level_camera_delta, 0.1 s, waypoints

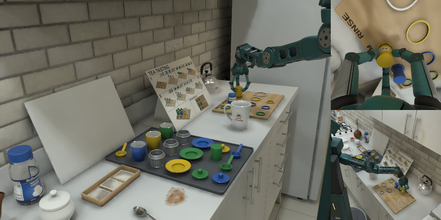R 395 469 1610, 0 100 6, -4 6 -100, 35, tips 0 -26 152, 21 12 152, -23 13 151. Base. Camera 539, -2 34 94, 100 5 0

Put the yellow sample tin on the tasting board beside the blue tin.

R500505500501499499485t499513495i489494496m513485493 B501500500
